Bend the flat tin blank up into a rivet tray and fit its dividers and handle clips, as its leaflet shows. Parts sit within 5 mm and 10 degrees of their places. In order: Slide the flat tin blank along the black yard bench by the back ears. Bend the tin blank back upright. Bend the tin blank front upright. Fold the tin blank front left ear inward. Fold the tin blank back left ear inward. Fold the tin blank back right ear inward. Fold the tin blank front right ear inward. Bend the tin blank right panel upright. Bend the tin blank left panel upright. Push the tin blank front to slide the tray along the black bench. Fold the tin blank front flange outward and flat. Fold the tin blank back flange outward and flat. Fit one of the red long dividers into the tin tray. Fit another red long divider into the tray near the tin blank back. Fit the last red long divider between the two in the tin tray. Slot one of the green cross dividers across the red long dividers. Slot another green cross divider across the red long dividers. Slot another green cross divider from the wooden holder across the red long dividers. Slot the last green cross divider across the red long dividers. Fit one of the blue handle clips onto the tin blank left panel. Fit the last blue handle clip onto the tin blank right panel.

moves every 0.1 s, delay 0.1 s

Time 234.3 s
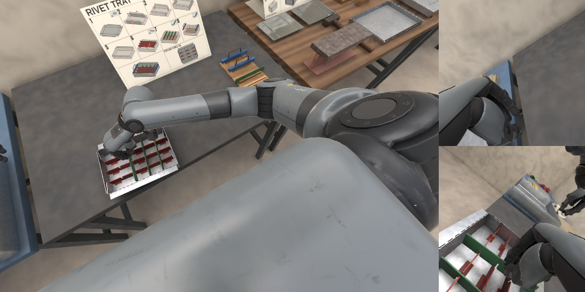C565 R426644313494600495412493452000t517541622i524553624m506552624r487542557e536588326 L344622301500600500572500431012t516468623i525439625m506439625r487460567e380544200

R499487503490494495500e486487507
R499490503492495497500e489490505
R499494502495497498500
R500497500
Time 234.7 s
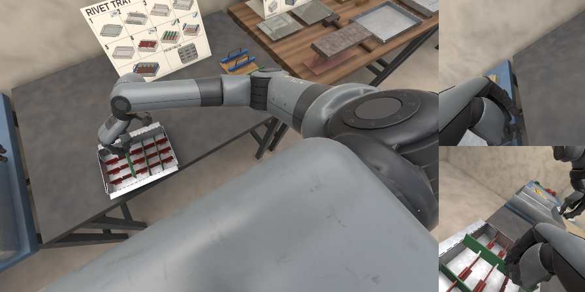C565 R426639314501599483416492447000t517541622i524553624m506552624r487542557e531584327 L344622301500600500572500431012t516468623i525439625m506439625r487460567e380544200

hold
hold
hold
R500502500500502502500
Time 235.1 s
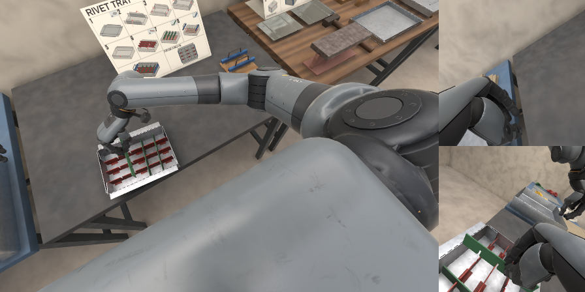C565 R425639314502598482416492447000t517541622i524553624m506552624r487542557e531584328 L344622301500600500572500431012t516468623i525439625m506439625r487460567e380544200

R500505499500503504500
R500511499501503503500
R500515500501502502500
R500515500
